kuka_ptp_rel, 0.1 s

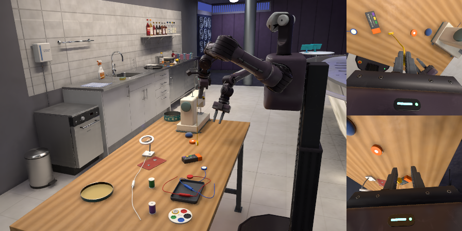R joints 79 66 -98 122 -49 -9 54, 430 -148 957, 23 40 -89, -97 12 -20, 30. L joints 126 31 -108 109 -66 19 16, 490 46 1167, 21 -21 -95, 39 -88 28, 5. Torso joints 805. Base. Camera 73 1575 1531, 34 -89 -29, -94 -35 -3

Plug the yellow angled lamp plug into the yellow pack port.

L: GRIP(0.0)
